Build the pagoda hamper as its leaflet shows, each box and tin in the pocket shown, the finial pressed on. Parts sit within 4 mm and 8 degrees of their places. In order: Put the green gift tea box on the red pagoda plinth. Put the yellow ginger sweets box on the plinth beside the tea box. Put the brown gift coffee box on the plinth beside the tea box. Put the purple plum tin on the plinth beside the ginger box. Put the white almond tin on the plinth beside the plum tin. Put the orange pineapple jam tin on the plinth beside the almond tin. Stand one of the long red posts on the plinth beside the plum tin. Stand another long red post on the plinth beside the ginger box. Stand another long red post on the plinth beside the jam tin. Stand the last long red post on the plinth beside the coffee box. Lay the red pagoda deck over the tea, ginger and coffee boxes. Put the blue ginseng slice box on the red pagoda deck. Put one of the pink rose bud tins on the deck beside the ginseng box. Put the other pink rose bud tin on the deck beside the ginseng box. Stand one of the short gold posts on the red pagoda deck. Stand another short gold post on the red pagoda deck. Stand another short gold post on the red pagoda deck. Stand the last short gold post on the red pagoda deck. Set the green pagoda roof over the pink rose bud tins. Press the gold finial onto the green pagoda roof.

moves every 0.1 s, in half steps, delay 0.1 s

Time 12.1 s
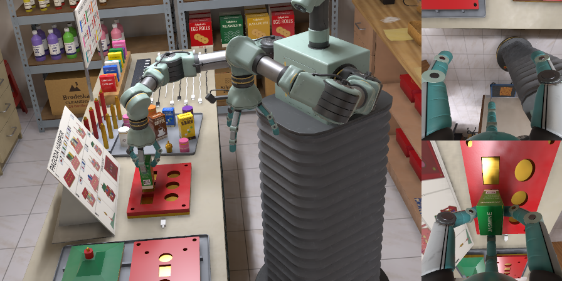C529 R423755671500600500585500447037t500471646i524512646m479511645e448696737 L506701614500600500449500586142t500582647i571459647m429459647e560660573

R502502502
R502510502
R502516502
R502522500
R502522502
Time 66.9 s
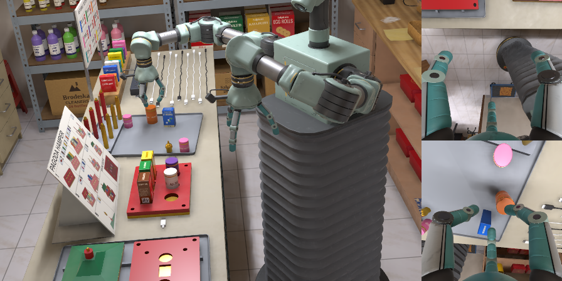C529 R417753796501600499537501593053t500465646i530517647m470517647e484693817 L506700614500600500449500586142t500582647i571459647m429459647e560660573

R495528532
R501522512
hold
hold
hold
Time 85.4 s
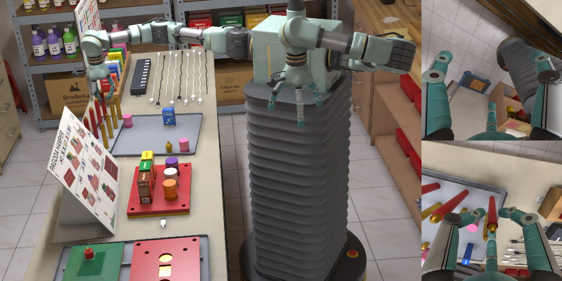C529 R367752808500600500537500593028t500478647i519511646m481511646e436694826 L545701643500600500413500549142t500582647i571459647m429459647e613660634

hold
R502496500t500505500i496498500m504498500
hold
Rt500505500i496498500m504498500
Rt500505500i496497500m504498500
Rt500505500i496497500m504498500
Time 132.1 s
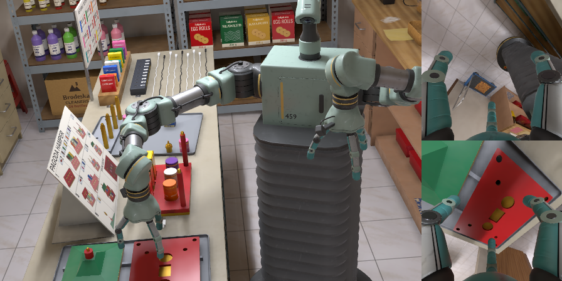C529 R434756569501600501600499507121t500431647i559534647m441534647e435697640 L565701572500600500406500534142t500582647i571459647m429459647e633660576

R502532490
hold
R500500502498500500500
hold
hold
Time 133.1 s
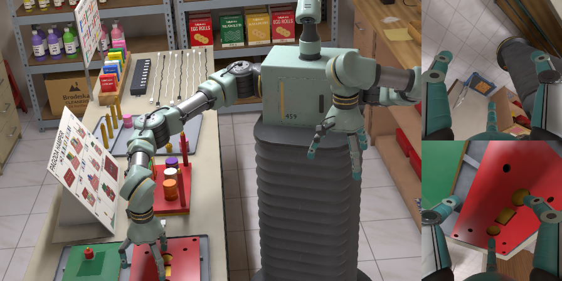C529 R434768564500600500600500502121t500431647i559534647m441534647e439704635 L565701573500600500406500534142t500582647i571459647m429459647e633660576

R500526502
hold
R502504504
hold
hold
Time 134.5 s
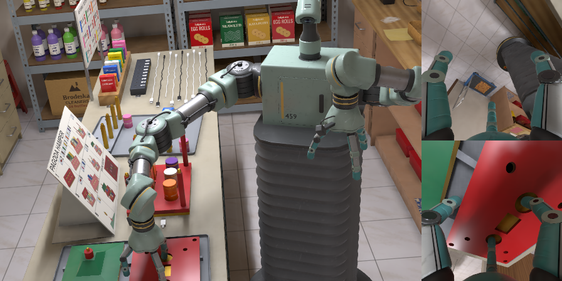C529 R434774564500600500600500502114t500432647i556532646m445531646e440707635 L565701573500600500406500534142t500582647i571459647m429459647e633660576

Rm505497500
Rm505497501
Rm505497501
Ri495497500m505497500
Ri495497500
Ri495497500m504498500
Ri495497500m505497500
Ri494497501
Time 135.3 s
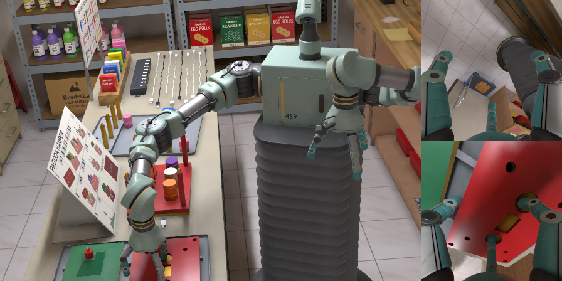C529 R435774564500600500600500502105t500432647i551529646m453527646e440707635 L565701573500600500406500534142t500582647i571459647m429459647e633660576

Ri494497501
Rm505498501
Rm505498500
Ri495497500
Rm504498500
Rm504497500
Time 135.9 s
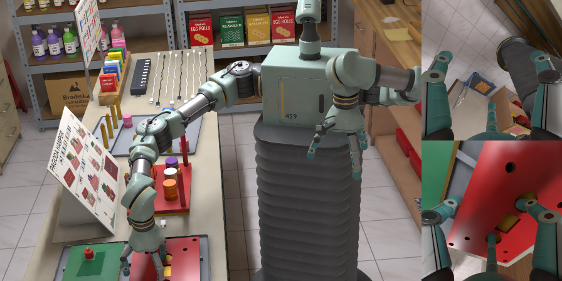C529 R435774564500600500600500502097t500432647i547527646m459524646e440707635 L565701573500600500406500534142t500582647i571459647m429459647e633660576

Ri495497500
Rm504497500
Ri495497500m499500500
Ri495497500
hold
Ri495497501
hold
hold
Ri496497500
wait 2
Ri499500500
Rt500519500i487492498m513493498
Rt500531498i473485493m527485493
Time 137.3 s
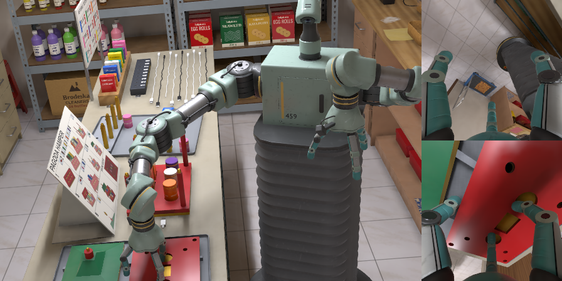C529 R435774564500600500600500502093t500432647i542524646m459523646e440707635 L565701573500600500406500534142t500582647i571459647m429459647e633660576

Rt500538495i463479486m536479486
Rt500534496i465480487m533479487
Rt500528496i467482488m531482488
Rt500529495i466482487m532482486
R500498504t500530495i465481486m533481486
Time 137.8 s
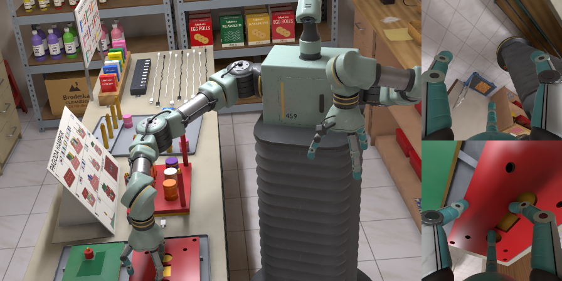C529 R434773564500600499600500502077t500445646i538521646m464520646e440707635 L565701573500600500406500534142t500582647i571459647m429459647e633660576

R500480504
R504458510
R511434520
R524422539
R535420560
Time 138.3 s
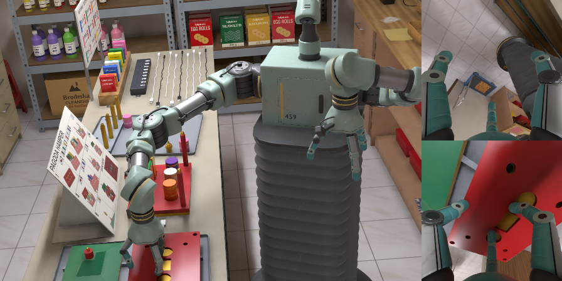C529 R435766566500600500600500502076t500446646i537522646m464521646e438704637 L565701572500600500406500534142t500582647i571459647m429459647e633660576

R537430566
R533446557
R522464537
hold
hold
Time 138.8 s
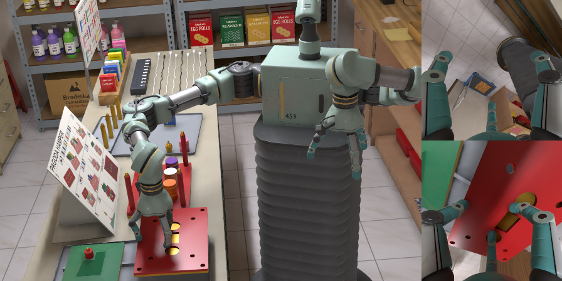C529 R441754577499600499600501502077t500446646i537522646m464521646e430697647 L565701573500600500406500534142t500582647i571459647m429459647e633660576

hold
hold
hold
R502490504 L502494504
R502480504e504488494 L502484504e496488498
R502466502e504472494 L502470502e496474498
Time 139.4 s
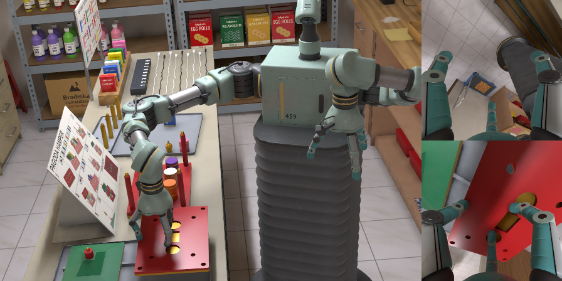C529 R442754577500600500600500502077t500446646i537522646m464521646e430697647 L565701573500600500406500534142t500582647i571459647m429459647e633660576

R502450502e504456492 L502454502e496458498
R504438502e504446492 L502442502e496448500
R504434504e504444492 L502436504e496442502
R502438502e504446492 L502440504e496446500
R502444504e504452492 L502446502e496450498
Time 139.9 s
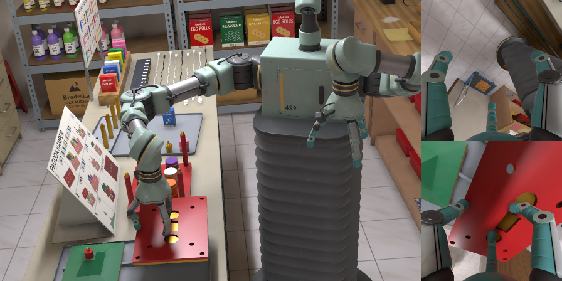C529 R442744577500600499600500502077t500446646i537522646m464521646e429687648 L565690573500600500406500534142t500582647i571459647m429459647e633650577

R502446502e504452492 L502450502e496454496
R502448502e504452492 L502450502e498452498
R502448502e504452492 L502452502e498454498
R502448502e504454494 L504452502e498454498
R504446504e504452494 L504450504e496454498
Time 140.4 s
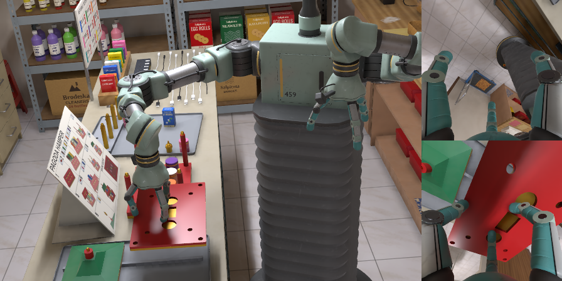C529 R441733577500600500600500502077t500446646i537522646m464521646e429676647 L565679572500600500406500534142t500582647i571459647m429459647e632639577

R502448504e504454494 L504452504e496456498
R502450504e504456492 L502454504e496458498
R502456502e506460492 L502460502e496462496
R502466502e506466492 L502468502e498468494
L502482502
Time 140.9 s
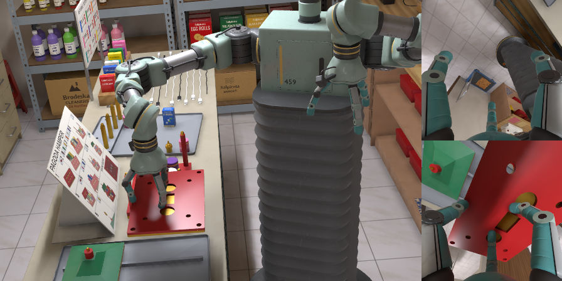C529 R441722577500600500600500502077t500446646i537522646m464521646e429666648 L565669573500600500406500534142t500582647i571459647m429459647e633629577

hold
hold
hold
hold
hold
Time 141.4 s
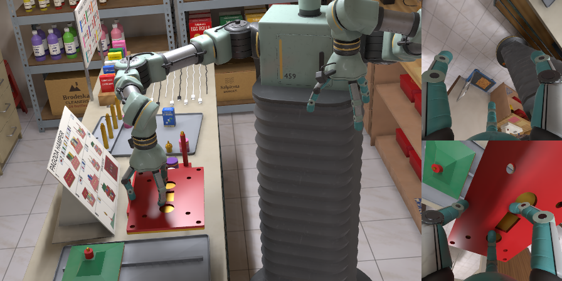C529 R441721577500600500600500502077t500446646i537522646m464521646e429663648 L565667572500600500406500534142t500582647i571459647m429459647e633626576

B499500499
R504492502 B494497490
B484491473
B472486455
B464483443
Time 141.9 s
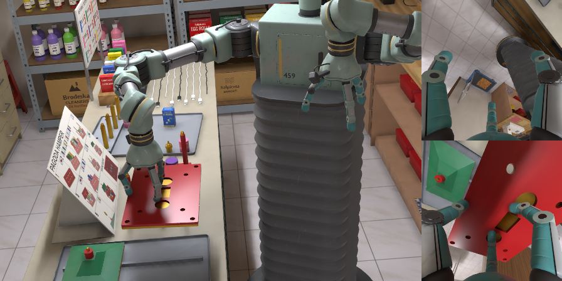C529 R437721586499600500600501497077t500446646i537522646m464521647e428663655 L560668575500600501408499538142t500582647i571459647m429459647e629626577

B460481438
B462482440
B468485450
B479490466
B490495484
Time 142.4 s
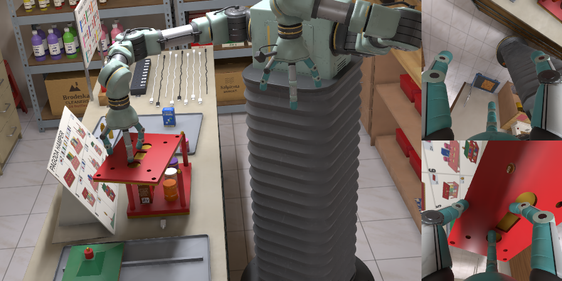C529 R417720638500600499597500477077t500446646i537522646m464521647e423663704 L535666604501600499417501556142t500582647i571459647m429459647e605626587

B493495486
B487488473
B477479454
B469473442
B466471437
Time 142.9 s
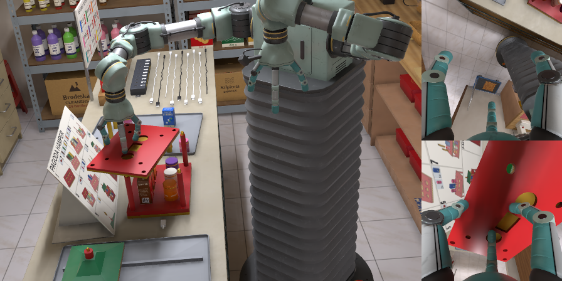C529 R411721657499600501595501467077t500446646i537522646m464521647e423663726 L525668609500600502423499564142t500582647i571459647m429459647e592626592

B467473440
B474478452
B483486469
hold
hold
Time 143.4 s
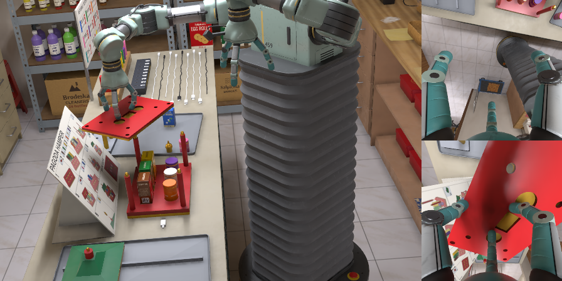C529 R403720707499600499587500452077t500446646i537522646m464521647e427663770 L507666642500600499435501576142t500582647i571459647m429459647e569626607

hold
R496496510
hold
hold
hold
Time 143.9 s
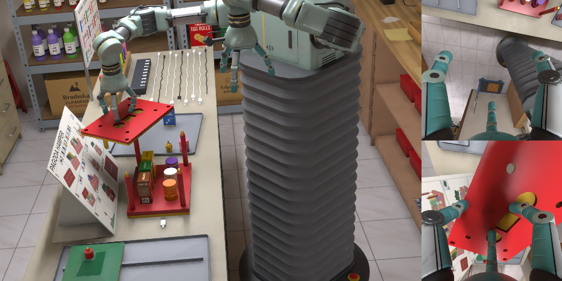C529 R402720703499600500588501452077t500446646i537522646m464521647e427663771 L507667638500600500435500576142t500582647i571459647m429459647e568626607

hold
hold
hold
hold
hold
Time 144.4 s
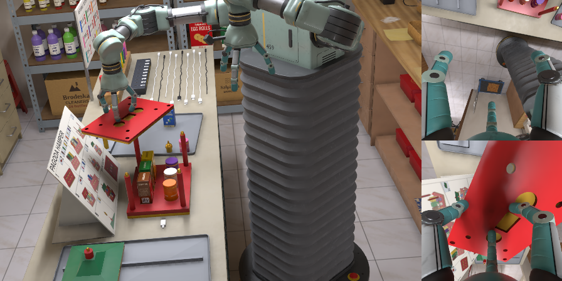C529 R403720703499600500588501452077t500446646i537522646m464521647e427663770 L507667637500600500435500576142t500582647i571459647m429459647e568626608

R514492491498496500500 L504496508
R525492475498488500500
R543500444500476500500
R555512423500466498500
R568520405500456498500
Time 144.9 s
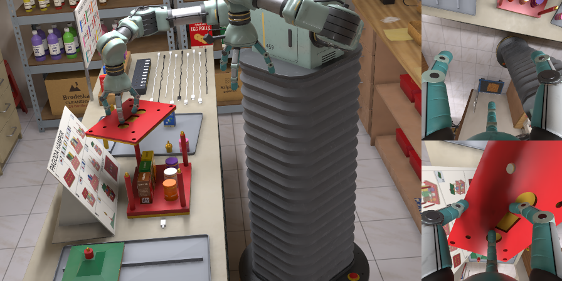C529 R407721698499600500592501460077t500446646i537522646m464521647e427663767 L507666639500600500435500576142t500582647i571459647m429459647e568626608

R570522401500450500500
R570522405500452500500 L504498500
R562522417500460500500
R547526442500474498500
R530532465498484500500
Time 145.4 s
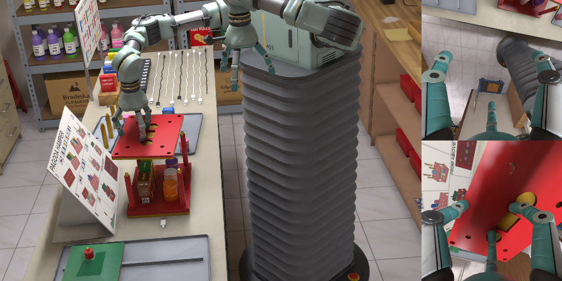C529 R421727676500600500600500494077t500446646i537522646m464521647e431665748 L507667638500600500435500576142t500582647i571459647m429459647e568626608

R513528485
R506520498
R502508502500500498500
R502500504
hold
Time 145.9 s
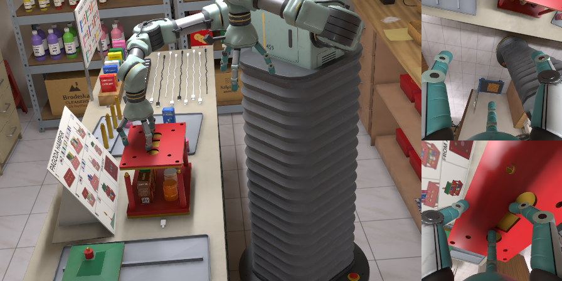C529 R424733673500600500600500499077t500446646i537522646m464521647e432669744 L507667638500600500435500576142t500582647i571459647m429459647e568626608

hold
hold
hold
R500494506
hold
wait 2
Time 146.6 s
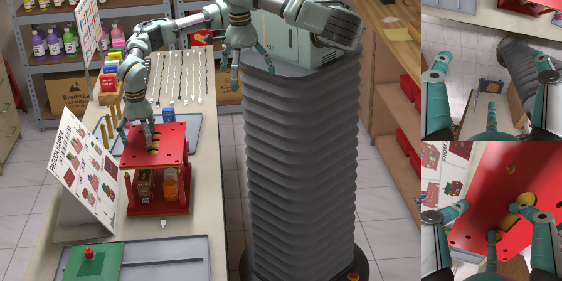C529 R424733673500600500600500499077t500446646i537522646m464521647e432669744 L507667638500600500435500576142t500582647i571459647m429459647e568626608

R504496498500498500500
R506500492500496500500
R506504492
R504506498
R502508502
R502508504
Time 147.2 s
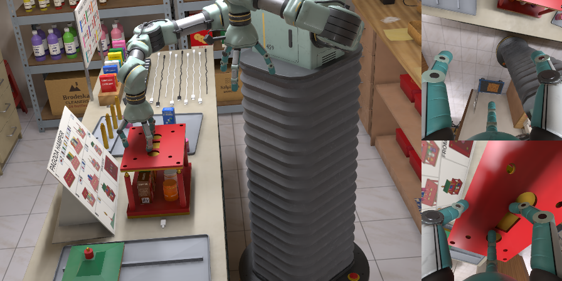C529 R424734672500600500600500500077t500446646i537522646m464521647e433670742 L507667638500600500435500576142t500582647i571459647m429459647e568626608

R502512504
R502514502
R502516502
R504514502
R504508502
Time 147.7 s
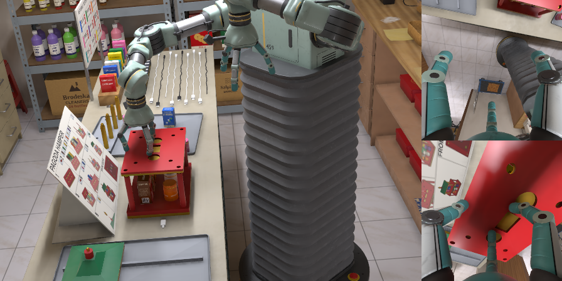C529 R424738672500600500600500500077t500446646i537522646m464521647e433672742 L507667638500600500435500576142t500582647i571459647m429459647e568626608

hold
hold
hold
R502500502t500526496i469482488m530482488
Rt500512500i488492498m511493498
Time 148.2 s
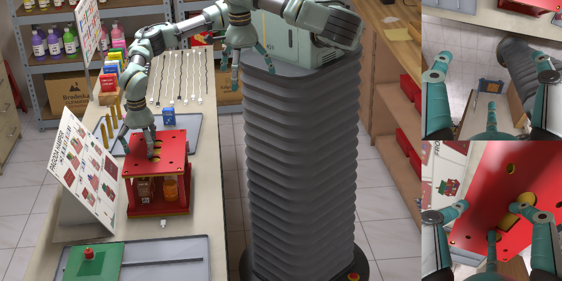C529 R424739672500600500600500500077t500446646i537522646m464521647e433673742 L507667638500600500435500576142t500582647i571459647m429459647e568626608

Rt500495501i511506501m488506501
Rt500489500i519511500m479511500
Rt500486499i523512499m476513499
Rt500488499i514508499m487508499
Rt500492499i504502499m496503499
Rt500499500
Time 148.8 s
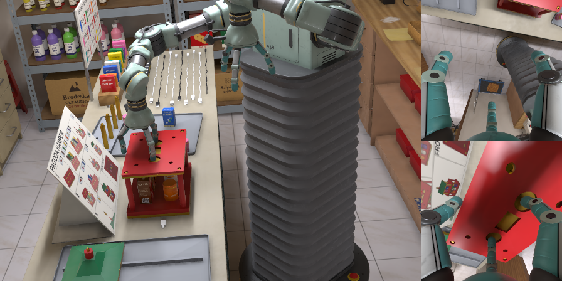C529 R424740672500600500600500500117t500433646i557533647m443533647e433673742 L508667638500600500435500576142t500582647i571459647m429459647e568626608

R502496504t500503500m501499500
Rt500504501
R502484504
R502466502
R500450502
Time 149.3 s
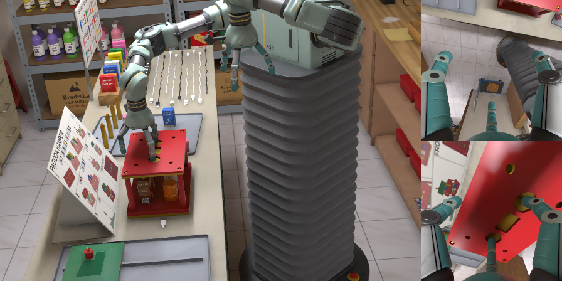C529 R424739672500600500600500500115t500434647i557533646m443533647e433673742 L507667638500600500435500576142t500582647i571459647m429459647e568626608

R500444502
R502454502
R502472502
hold
hold
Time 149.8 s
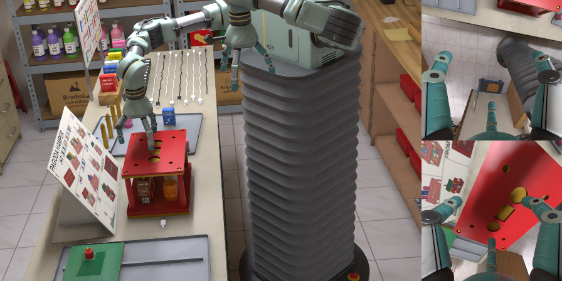C529 R424730672500600500600500500115t500434647i557533646m443533647e433667742 L507667638500600500435500576142t500582647i571459647m429459647e568626608

hold
hold
R503480512t500503500i496498500m504498500
R505468526t500510500i489494500m510494500
R507472560500502500500t500510500i489494500m510494500
R510492592t500508500i489494500m510494500
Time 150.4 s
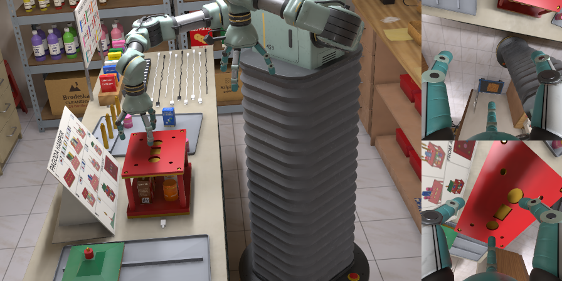C529 R424726674500600500600500500101t500441647i550529646m450529647e432666744 L507667638500600500435500576142t500582647i571459647m429459647e568626608

R510514626500504500500t500505500i489494500m511494500
R513526644500504500500t500505500i489494500m511494500
R513534654500506500500t500506500i490494500m510494500
R515534653500506500500t500507500i490494500m510494500
R515534651502506498500t500511500i492495500m509495500
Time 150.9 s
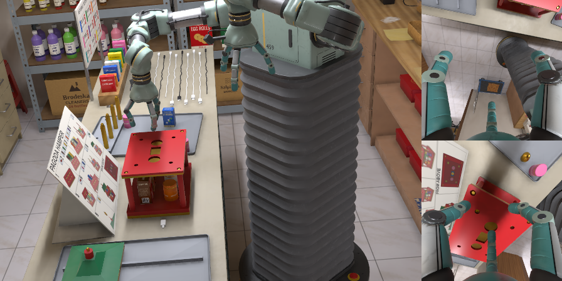C529 R427731703499600499600501497071t500451647i535520646m465520647e428668771 L507667638500600500435500576142t500582647i571459647m429459647e568626608

R515534651502506498500t500512500i496498500m505498500
R515534651502506500500t500512500i497498500m503498500
R515534651500506500500t500504499i494497499m506496499
R515534651500506500500t500511496i483490494m517490494
R515532653500506500500t500505499i497498499m504498499
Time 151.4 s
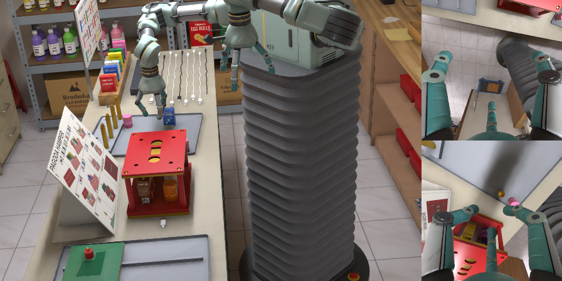C529 R429739738499600499600501492047t500465646i526515646m474515646e434671805 L507667638500600500435500576142t500582647i571459647m429459647e568626608

R515532653502506500500t500512497i491495496m509495496
R515532651502506500500t500497502i509505503m491505503
R515534649502506500500
R517534647500506500500m491505503
R514532633
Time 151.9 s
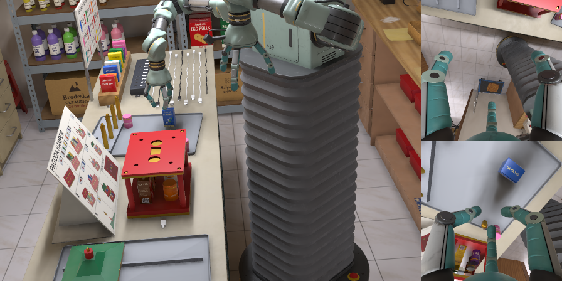C529 R432747773499600500599501488043t500469646i525515646m475514646e451666834 L507667638500600500435500576142t500582647i571459647m429459647e568626608

R511530610500504500500
R509534572
R506536538
R503526514
R502512502
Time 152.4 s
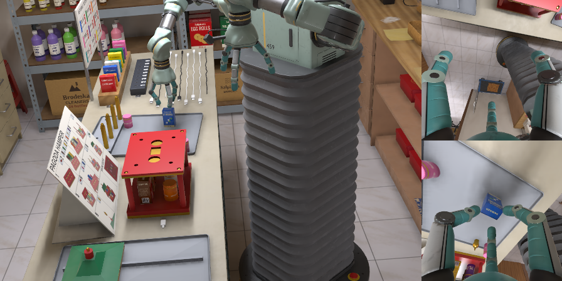C529 R434756792500600500599500485047t500468647i527516646m473516647e462659845 L507667638500600500435500576142t500582647i571459647m429459647e568626608

hold
hold
hold
hold
hold
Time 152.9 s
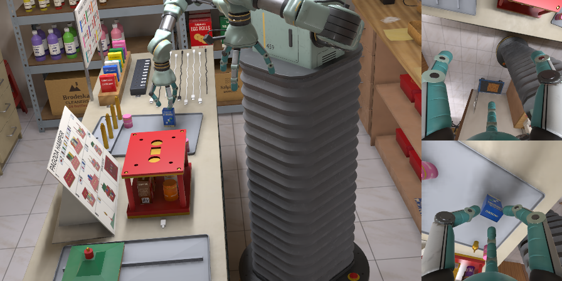C529 R434757792500600500599500485047t500468647i527516646m473516647e462660844 L507667638500600500435500576142t500582647i571459647m429459647e568626608

hold
R502498496
hold
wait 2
R502520498
R500544494
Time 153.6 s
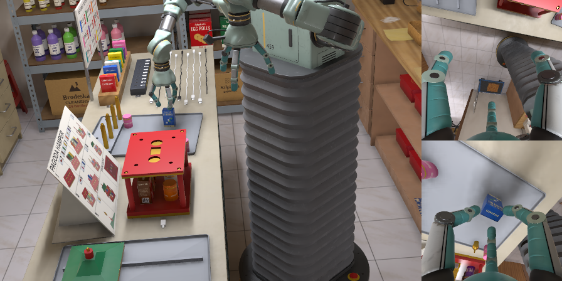C529 R434757791500600500599500485047t500468647i527516646m473516647e462660844 L507667638500600500435500576142t500582647i571459647m429459647e568626608

R500558494
R500554496
R502534500
hold
hold
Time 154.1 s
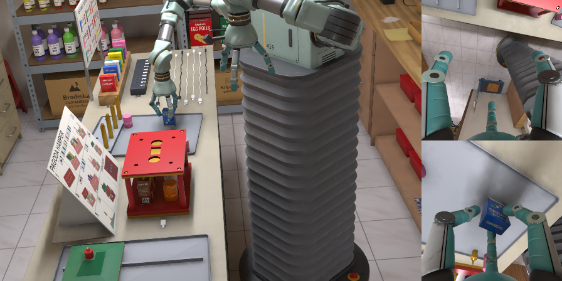C529 R433768791500600500599500485047t500468647i527516646m473516647e457664840 L507667638500600500435500576142t500582647i571459647m429459647e568626608

hold
hold
Rt500504500i497498500m503498500
Rt500505500m504498500
Rt500505500i497498500m504498500
